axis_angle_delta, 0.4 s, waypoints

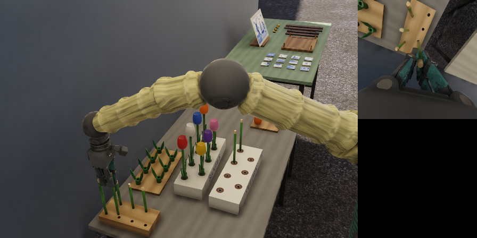R 885 -376 214, 0 0 -100, 32 95 0, 8. Base. Camera 619 574 1043, 1 -85 -53, -100 3 -5

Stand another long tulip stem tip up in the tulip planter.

position: -4.0 -1.7 10.9; rotation: 0.29 0.95 -0.10 0.2; gripper: 0.0
base: 0.0 0.0 0.0
